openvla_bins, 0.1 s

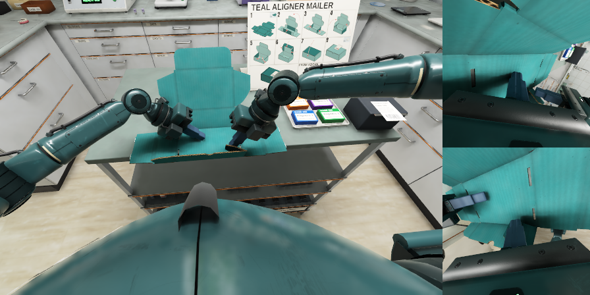R 37 -10 519, -47 56 68, 88 21 43, 0. L -66 -37 571, 71 37 59, 70 -48 -54, 0. Base. Head -5 52. Camera 1321, 0 -62 -79

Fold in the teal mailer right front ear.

127 131 127 128 128 128 0 128 128 128 128 128 128 1 128 128 128 128 128
